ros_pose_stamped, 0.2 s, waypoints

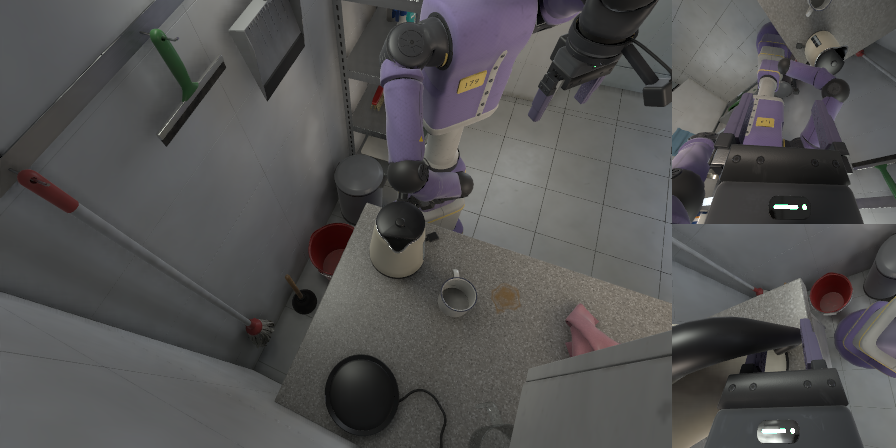R 134 -201 96, -43 -66 -62, -61 72 -35, 36. L 322 -63 572, 0 0 -100, 0 -100 0, 68. Camera 596 -472 1004, -46 7 -89, 35 93 -10
right_pose: {position: {x: 0.1343, y: -0.2009, z: 0.0962}, orientation: {x: 0.240, y: -0.866, z: 0.290, w: 0.328}}
right_gripper: {position: 0.0358}
left_pose: {position: {x: 0.3224, y: -0.0630, z: 0.5721}, orientation: {x: -1.000, y: -0.001, z: 0.000, w: 0.000}}
left_gripper: {position: 0.0680}

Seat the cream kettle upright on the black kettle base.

right_pose: {position: {x: 0.1393, y: -0.2039, z: 0.1107}, orientation: {x: 0.234, y: -0.868, z: 0.301, w: 0.319}}
right_gripper: {position: 0.0000}
left_pose: {position: {x: 0.3241, y: -0.0635, z: 0.5717}, orientation: {x: -1.000, y: -0.001, z: 0.001, w: 0.001}}
